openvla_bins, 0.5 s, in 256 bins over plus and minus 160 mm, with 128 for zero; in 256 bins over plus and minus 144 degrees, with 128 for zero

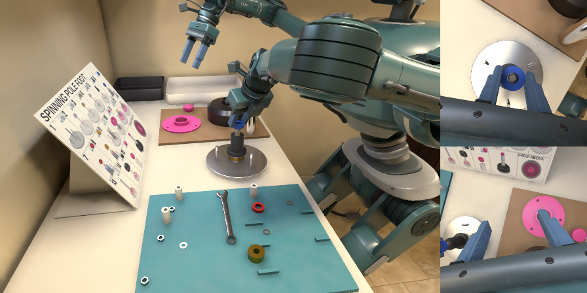R -96 -272 859, -42 88 20, -56 -43 71, 71. L 52 -73 766, -25 52 82, 88 -23 41, 33. Base. Camera 477, 0 -86 -52

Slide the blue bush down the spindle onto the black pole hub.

128 128 128 128 128 128 165 128 145 139 128 128 128 0 128 128 128
